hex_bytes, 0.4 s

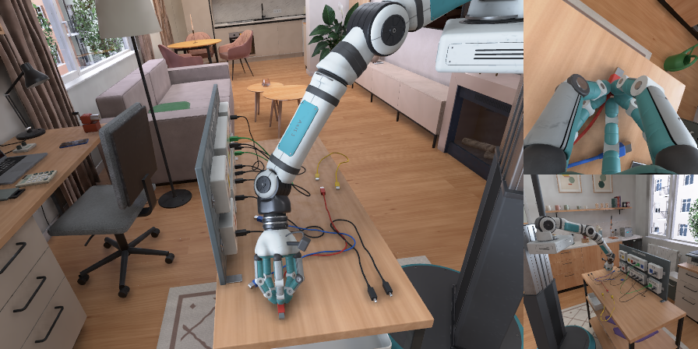R -11 587 490, -1 79 -62, -95 19 25, 10, tips 0 -13 145, 11 -4 145, 7 10 145, -7 13 146, -13 -5 145. Base. Camera 1410, -4 48 87, 100 9 0

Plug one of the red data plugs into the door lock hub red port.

88E7D5744800800800F46800800800800800800800800800800800800800800800800800800
